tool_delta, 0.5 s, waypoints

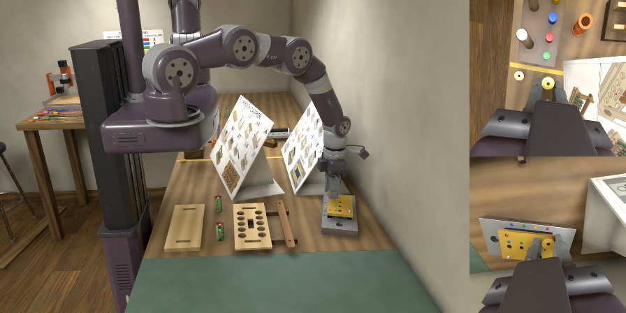R 287 563 1034, 0 100 1, -6 -1 100, 31. L -168 546 1445, -1 95 31, 100 0 1, 24. Base. Camera 1488, -1 39 92, 100 3 0

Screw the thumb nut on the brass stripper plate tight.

R500500500500500574490 L500500500499500499489 B500500500
